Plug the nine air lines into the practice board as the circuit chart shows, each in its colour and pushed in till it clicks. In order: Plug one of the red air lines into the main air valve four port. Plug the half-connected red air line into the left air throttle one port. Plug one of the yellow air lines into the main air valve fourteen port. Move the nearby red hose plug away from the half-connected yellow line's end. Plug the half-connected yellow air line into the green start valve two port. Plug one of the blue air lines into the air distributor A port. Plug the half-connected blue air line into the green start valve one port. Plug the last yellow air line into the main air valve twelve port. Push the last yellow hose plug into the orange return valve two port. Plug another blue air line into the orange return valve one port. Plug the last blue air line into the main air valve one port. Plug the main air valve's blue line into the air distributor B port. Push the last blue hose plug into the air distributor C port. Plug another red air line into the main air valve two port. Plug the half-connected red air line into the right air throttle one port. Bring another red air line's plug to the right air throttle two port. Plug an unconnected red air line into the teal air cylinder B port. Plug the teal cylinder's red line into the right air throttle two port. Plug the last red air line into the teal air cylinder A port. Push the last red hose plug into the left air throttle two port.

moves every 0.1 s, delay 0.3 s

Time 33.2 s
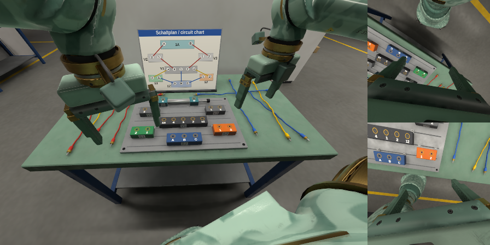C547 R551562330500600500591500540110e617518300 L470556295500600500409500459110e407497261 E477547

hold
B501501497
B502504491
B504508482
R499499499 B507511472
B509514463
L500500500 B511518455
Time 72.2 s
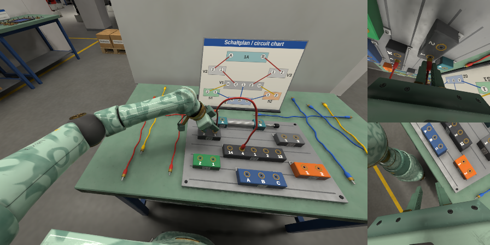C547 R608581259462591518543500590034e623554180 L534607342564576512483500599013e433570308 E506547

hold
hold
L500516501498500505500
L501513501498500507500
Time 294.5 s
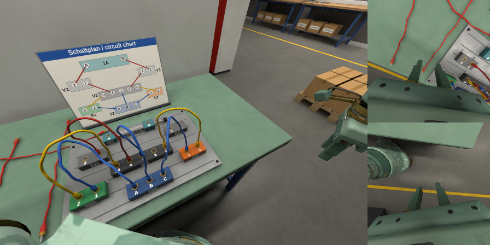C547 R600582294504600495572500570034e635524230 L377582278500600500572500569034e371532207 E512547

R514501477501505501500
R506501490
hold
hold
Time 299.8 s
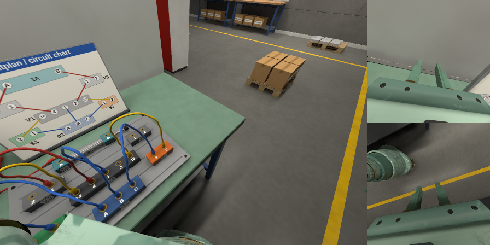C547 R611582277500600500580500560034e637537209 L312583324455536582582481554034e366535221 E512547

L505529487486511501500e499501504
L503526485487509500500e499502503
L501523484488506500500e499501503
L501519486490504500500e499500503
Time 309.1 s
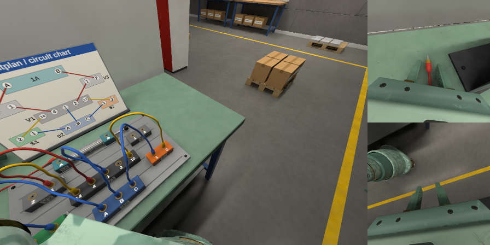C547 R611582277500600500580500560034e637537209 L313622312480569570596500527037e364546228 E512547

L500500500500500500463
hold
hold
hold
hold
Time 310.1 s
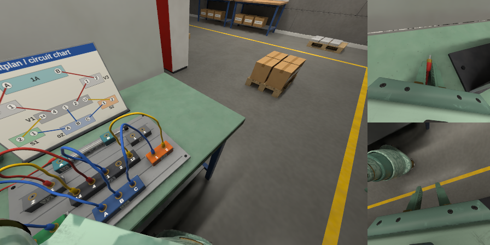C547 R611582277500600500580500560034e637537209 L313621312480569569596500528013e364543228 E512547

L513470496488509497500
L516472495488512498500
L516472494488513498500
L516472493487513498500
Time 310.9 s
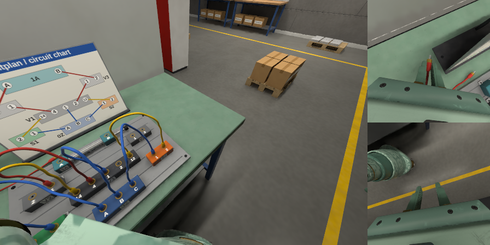C547 R611582277500600500580500560034e637537209 L323596309499590544600500503013e366517233 E512547

L515472492488513501500
L515472493488513502500
L514472493488513503500
L514472492488513504500
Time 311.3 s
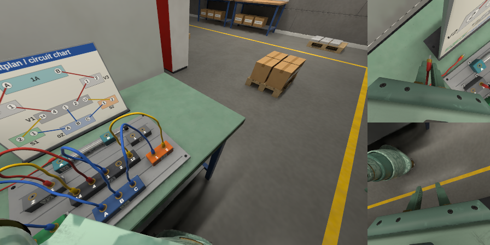C547 R611582277500600500580500560034e637537209 L330584306504596526598501482013e369508236 E512547

L514471493489513504500
L513471493489513504500
L512471493489513505500
L513471493489513506500
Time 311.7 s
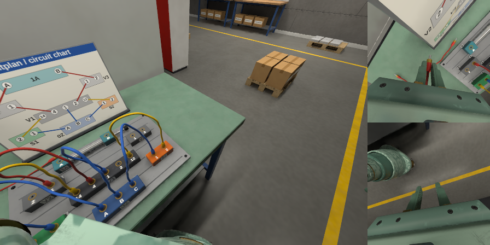C547 R611582277500600500580500560034e637537209 L336571302502600507593501463013e373498240 E512547

L512471493490513507500
L512471494490513507500e517480504
L511473495491512507500e514485502
L509476495492510506500e511488500
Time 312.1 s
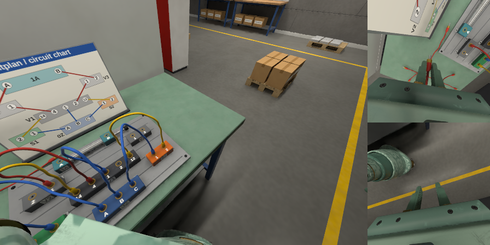C547 R611582277500600500580500560034e637537209 L342558300493599491583501445013e381487243 E512547

L506486497495506503500e506494499
L502496499
L499500499500500500500
hold
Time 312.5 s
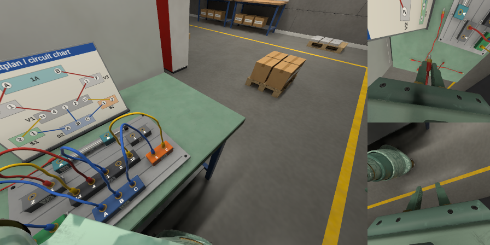C547 R611582277500600500580500560034e637537209 L346547298481596480573500431013e385482243 E512547

hold
hold
hold
L500500500
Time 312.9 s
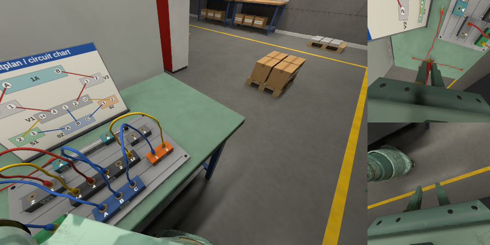C547 R611582277500600500580500560034e637537209 L346547297481596480572500431013e386482243 E512547

L501500501
L509505506498497502500e496504506
L520512514496493504500e494506515
L528518521494490505500
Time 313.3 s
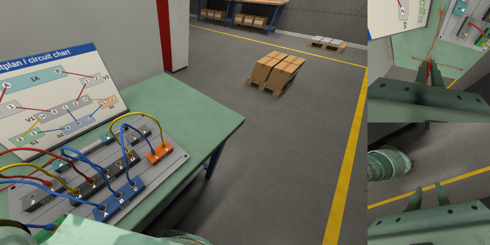C547 R611582277500600500580500560034e637537209 L346547298481596480572500431013e386482243 E512547

L534521525493488505500
L537522526492487504500
L537521525492487504500
L537521525492487504500
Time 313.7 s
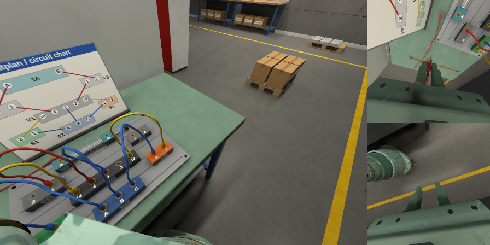C547 R611582277500600500580500560034e637537210 L356553305477593471580500440013e385484255 E512547

L537522526492487504500
L538522527492487503500e513522547
L538521526492486503500e514526545
L539522523492486502500e516528542
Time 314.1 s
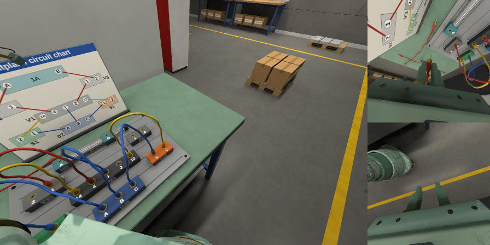C547 R611582277500600500580500560034e637537210 L372563316478586454590500457013e391489278 E512547

L542522519492485501500
L543521511493484501500
L545521501495483500500
L545520489497482499500
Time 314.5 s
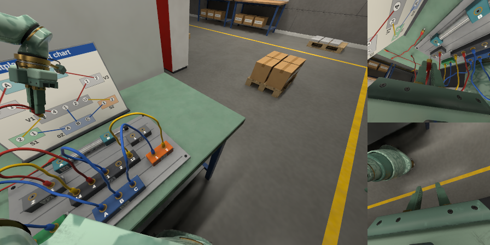C547 R611582277500600500580500560034e637537209 L389573327485578440597500476013e398500297 E512547

L543519479498481499500
L542517473499481499500
L542516471500481499500
L542516470501481499500
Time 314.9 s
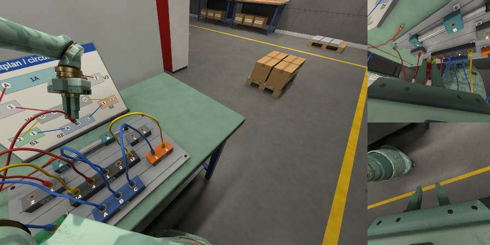C547 R611582277500600500580500560034e637537209 L409582326501573432600501502013e398506300 E512547

L541517470500481499500
L539518472500482499500
L536518475501484499500
L525519483501488499500
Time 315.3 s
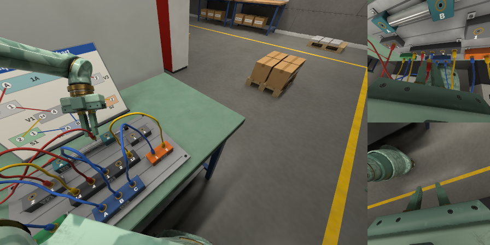C547 R611582277500600500580500560034e637537209 L427590313520573435595501530013e389510294 E512547

L511519492500494499500
L503513498
hold
L500500500
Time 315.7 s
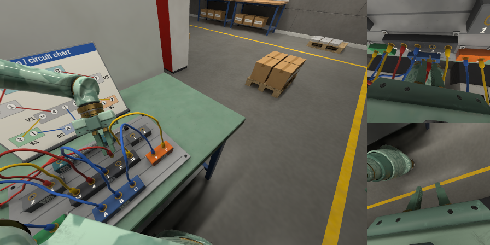C547 R611582277500600500580500560034e637537210 L440599303533573440588500548013e385515293 E512547

hold
hold
L500502500
L500504500500500501500
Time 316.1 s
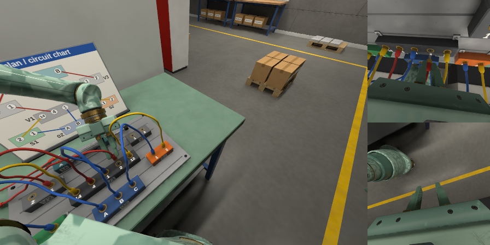C547 R611582277500600500580500560034e637537209 L440601303533573441587500549013e385515293 E512547

L500505499
L500505499
L499504499
L499504500
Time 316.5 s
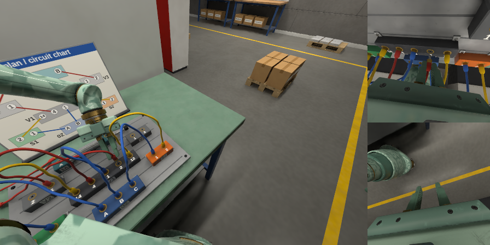C547 R611582277500600500580500560034e637537209 L441603303533573440587500549013e386516294 E512547

L500505500
L500505500
L500505499
L500506500
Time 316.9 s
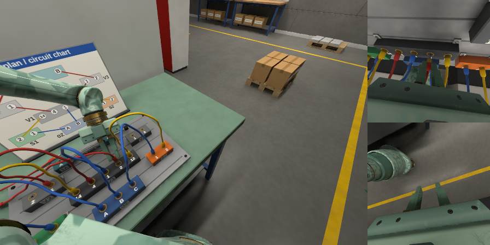C547 R611582277500600500580500560034e637537209 L440605303533573440587500549013e386517295 E512547

L500504501500499500500
hold
hold
L500506500
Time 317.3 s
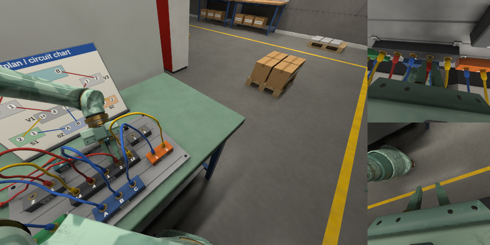C547 R611582277500600500580500560034e637537210 L440607303533573440587501549013e387518296 E512547

L499510500
L499513500
L499515500e500509503
L499512500e501507503
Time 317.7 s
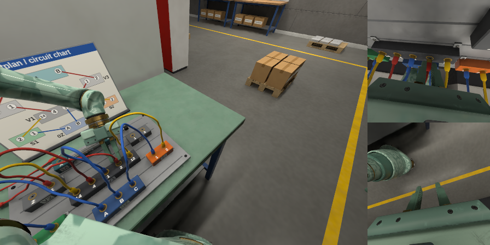C547 R611582277500600500580500560034e637537210 L440608303533572440587501549013e387519296 E512547

Le501504502
hold
L499510500503500502500
hold
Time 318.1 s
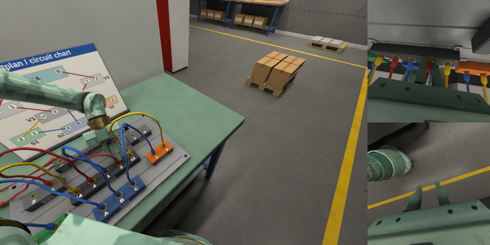C547 R611582277500600500580500560034e637537210 L440609303534571439587501549013e387520297 E512547

hold
L499505500
L499501500
L500500500
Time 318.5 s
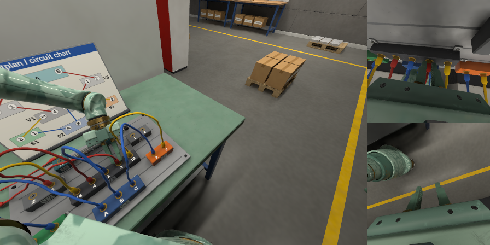C547 R611582277500600500580500560034e637537210 L440609303534572439587501549013e387520297 E512547

hold
hold
hold
L500500500500500500514
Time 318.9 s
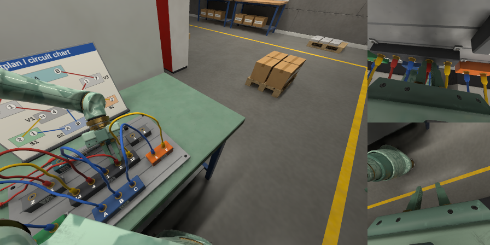C547 R611582277500600500580500560034e637537209 L440609303533573440587501549013e387519296 E512547

hold
hold
hold
L497495504
L493488513
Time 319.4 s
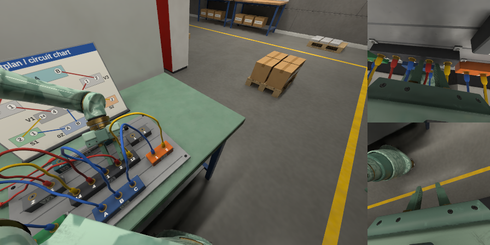C547 R611582277500600500580500560034e637537209 L440609303533573440587501549027e387519296 E512547

L489481518501499500505
L488476520502498501500
L487469520504495502500
L486461518506491504500e486485477
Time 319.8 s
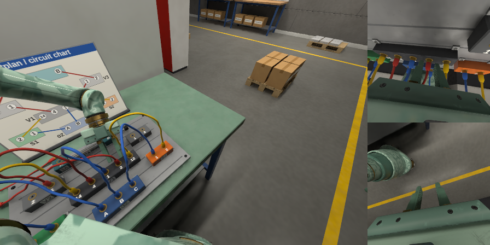C547 R611582277500600500580500560034e637537209 L438606307533573441587501550030e387517295 E512547

L486455517507488505500
L486453517508487506500
L486453517508487507500
L486452517507487508500
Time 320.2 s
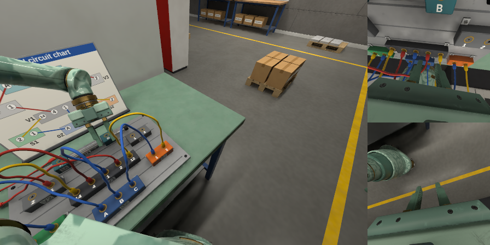C547 R611582277500600500580500560034e637537209 L432591316536579450581500559032e382510286 E512547

L484453515507487508500
L481456512507486509500
L477461506506486509500
L473468498506486510500
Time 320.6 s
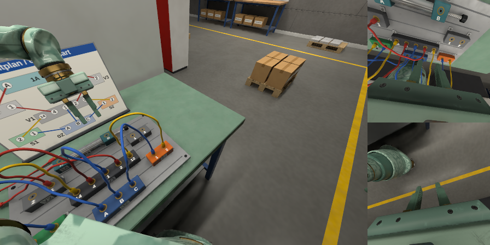C547 R611582277500600500580500560034e637537209 L426570324535588468567500574032e379502275 E512547

L469477488506486510500
L465485479505486511500
L462493472504486511500
L460499467503486511500
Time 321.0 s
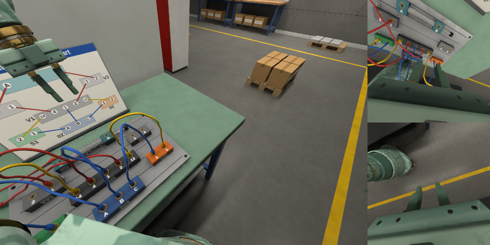C547 R611582277500600500580500560034e637537209 L415554325527595485549500587032e378496262 E512547

L459506465503486512500
L459512465502486512500
L461519467501486512500
L464526469501485513500
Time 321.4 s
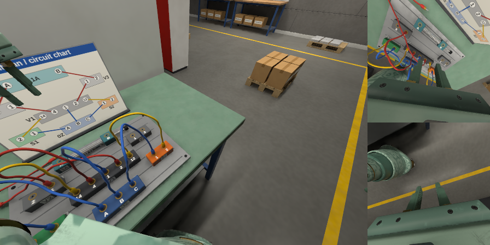C547 R611582277500600500580500560034e637537209 L398551312514599496529499596032e376494241 E512547

L466532470500485513500
L469537472500486512500
L471540474499487512500
L472541475498487512500e499504495
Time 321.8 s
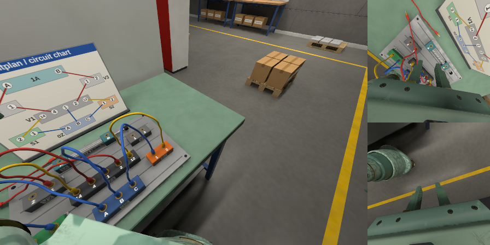C547 R611582277500600500580500560034e637537209 L382561298496600501506500600032e378494225 E512547

L473541475498486512500e497505499
L473541474498486512500e496505504
L473540474497487512500e493506509
L474541474497487511500
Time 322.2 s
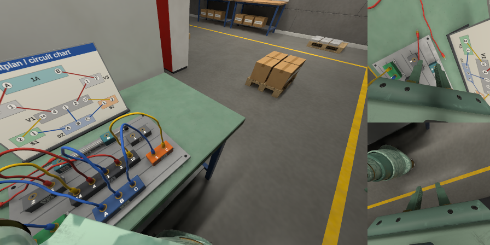C547 R611582277500600500580500560034e637537209 L369578287480598497486500599032e378496222 E512547

L476542477497488510500
L482543482497491508500
L489540488497495505500
L496533494
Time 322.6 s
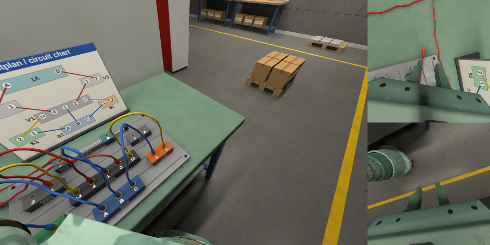C547 R611582277500600500580500560034e637537209 L357596275466593488466499594032e374500227 E512547

L500521498
L500509499
hold
hold
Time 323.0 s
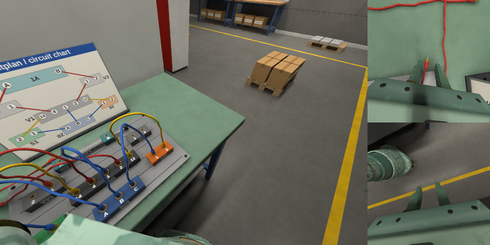C547 R611582277500600500580500560034e637537209 L354612271462591483459500591032e369508234 E512547

hold
L501502499
L501504499500499500500
L501505500
L500505500
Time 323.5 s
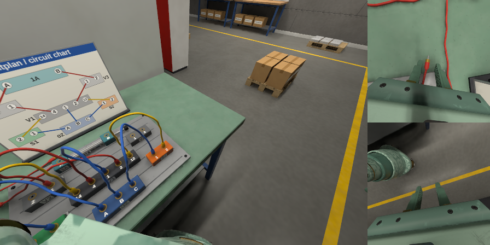C547 R611582277500600500580500560034e637537209 L353613271461591483460500592032e369508235 E512547

L500505500
L501505499
L501505499501500499500
L500505500
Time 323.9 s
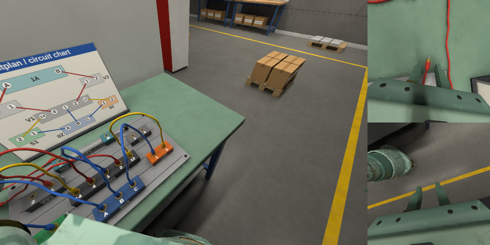C547 R611582277500600500580500560034e637537209 L354615271462591483459500591032e368510236 E512547

L500505500500500500500
L500506500
L501506500
L500505500
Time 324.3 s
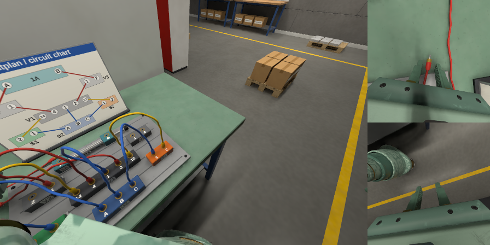C547 R611582277500600500580500560034e637537209 L354618271462591483459500591032e367511237 E512547

L500504499
L500505499
L500505500
L500505500
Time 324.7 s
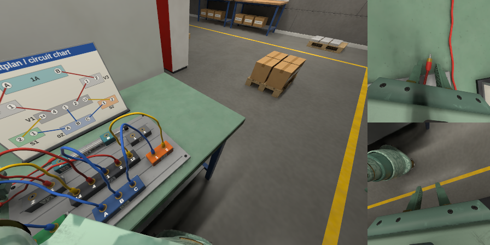C547 R611582277500600500580500560034e637537209 L354620271462591483459500591032e367513238 E512547

L500505500
L500500500
hold
hold
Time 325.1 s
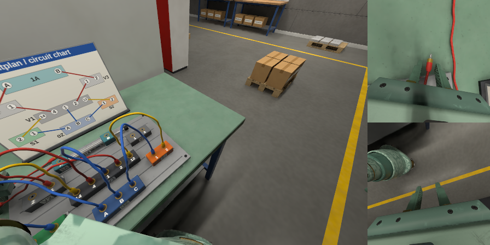C547 R611582277500600500580500560034e637537210 L354622271462591483459500591031e366514239 E512547

hold
hold
hold
L500500500500500500469
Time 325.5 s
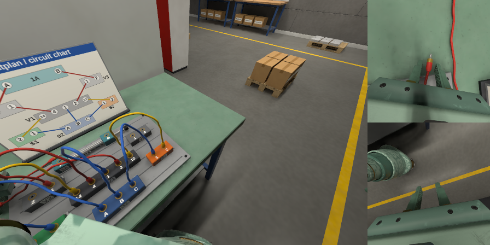C547 R611582277500600500580500560034e637537209 L354622271462591483459500591031e366514239 E512547

hold
hold
hold
hold
hold
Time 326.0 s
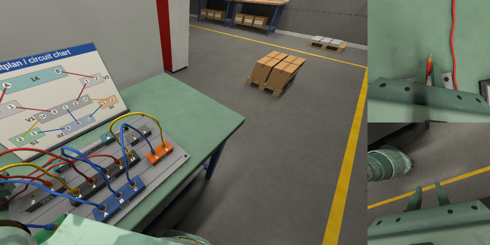C547 R611582277500600500580500560034e637537209 L354622271462591483459500591013e366514239 E512547

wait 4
L500489500502500497500
L501476501503500494500
L505469508504502492500
L510469517504504490500
L516471530504506488500
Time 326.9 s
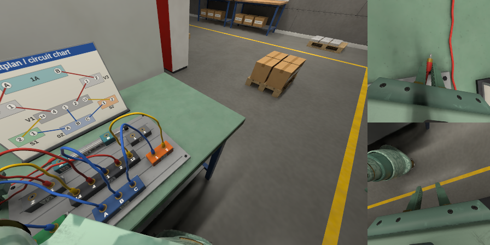C547 R611582277500600500580500560034e637537209 L354617271466593485459500591013e368510234 E512547

L520474541505508487500
L522475544505508486500
L523475544505508486500
L526477544504509485500
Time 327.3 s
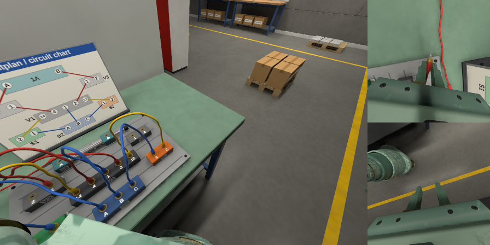C547 R611582277500600500580500560034e637537209 L361604284481598494467500594013e370506231 E512547

L529480543504509485500e491519518
L534485542503509485500
L538489540503509485500
L541493537502509485500
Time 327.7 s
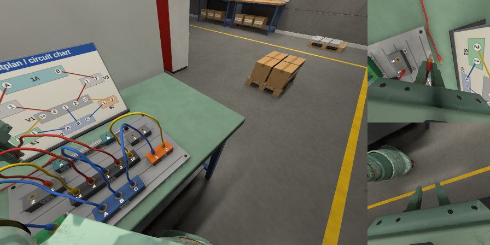C547 R611582277500600500580500560034e637537209 L372594303503600501480500598013e367511237 E512547

L543496535502509485500
L544498534501508486500
L545499533501508486500
L546499532500509485500
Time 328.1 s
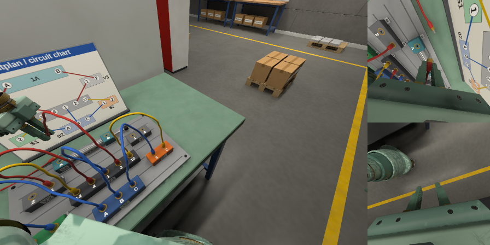C547 R611582277500600500580500560034e637537209 L390590320526597501494500600013e364522250 E512547

L547499530500509485500
L549501524499508485500
L552503517499509485500
L553506505499509485500
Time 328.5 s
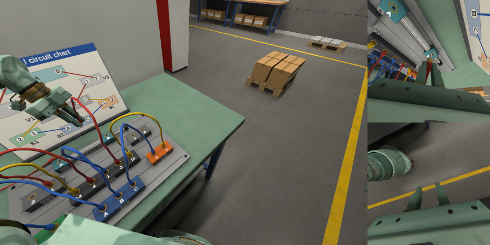C547 R611582277500600500580500560034e637537209 L410590335547588496508500600013e367540267 E512547

L552509494498508486500
L549512487497507487500e509517510
L543514485497507489500
L527517490498504493500
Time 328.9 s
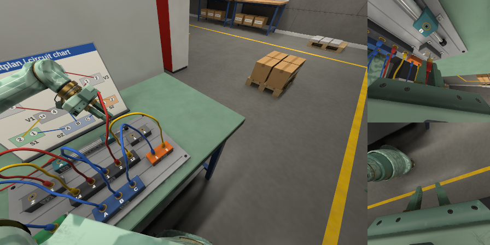C547 R611582277500600500580500560034e637537209 L433593338564576487521500598013e373553278 E512547

L511519495499501497500
L502512498500500499500
hold
hold
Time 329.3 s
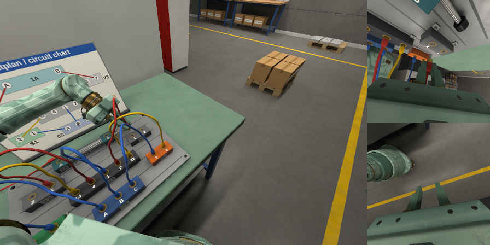C547 R611582277500600500580500560034e637537209 L446600334571567480528500596013e376559280 E512547

hold
hold
hold
L500501500
